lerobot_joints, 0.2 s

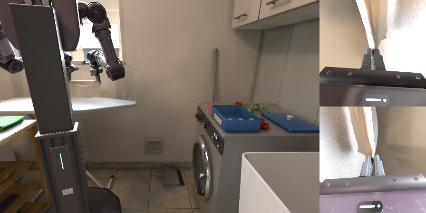R joints -4 15 -8 115 -29 -83 -21, 489 -207 201, 44 -9 -89, 80 -42 44, 7. L joints 34 6 -43 79 -26 -81 -63, 605 18 201, 48 9 -87, -70 65 -31, 7. Torso joints 945. Base. Camera -958 -191 407, 89 -33 -30, -35 -94 0
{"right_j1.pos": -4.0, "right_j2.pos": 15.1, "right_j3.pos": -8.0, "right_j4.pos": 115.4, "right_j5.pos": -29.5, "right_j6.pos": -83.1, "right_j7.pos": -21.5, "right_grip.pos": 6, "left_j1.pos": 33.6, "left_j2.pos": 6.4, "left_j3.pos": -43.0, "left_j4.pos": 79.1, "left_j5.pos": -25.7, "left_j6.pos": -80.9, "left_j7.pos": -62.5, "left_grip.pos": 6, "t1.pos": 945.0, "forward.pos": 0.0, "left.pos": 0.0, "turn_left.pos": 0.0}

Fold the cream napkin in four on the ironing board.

{"right_j1.pos": -4.8, "right_j2.pos": 19.7, "right_j3.pos": -8.0, "right_j4.pos": 115.9, "right_j5.pos": -28.2, "right_j6.pos": -81.9, "right_j7.pos": -20.0, "right_grip.pos": 5, "left_j1.pos": 36.1, "left_j2.pos": 5.0, "left_j3.pos": -48.0, "left_j4.pos": 76.7, "left_j5.pos": -23.8, "left_j6.pos": -79.1, "left_j7.pos": -61.4, "left_grip.pos": 5, "t1.pos": 944.9, "forward.pos": 0.0, "left.pos": -0.2, "turn_left.pos": 0.0}
